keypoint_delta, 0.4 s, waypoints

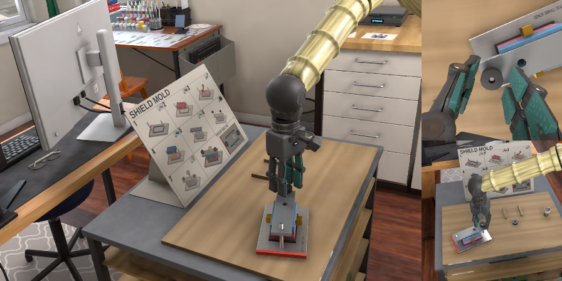R 132 591 898, 0 100 0, -79 0 -62, 42. Camera 698, -4 46 89, 100 9 0

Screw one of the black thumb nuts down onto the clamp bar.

R497500500455500524549500476
